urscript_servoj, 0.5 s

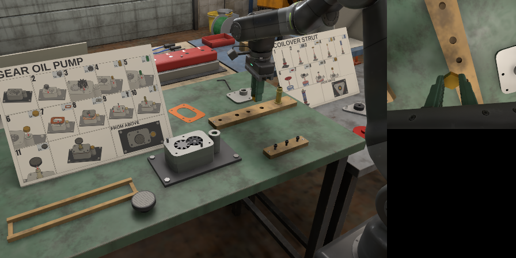R joints -3 35 73 0 71 -71, 600 -34 925, 1 0 -100, 96 -27 1, 23. Torso joints 352. Camera -122 593 1401, 74 -40 -54, -49 -87 -3
servoj([-0.0583, 0.6192, 1.2774, -0.0018, 1.2382, -1.2390])
rq_move(201)
set_torso([0.352])

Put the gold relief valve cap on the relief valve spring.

servoj([-0.2912, 0.5055, 1.3825, 0.0005, 1.2526, -1.7820])
rq_move(215)
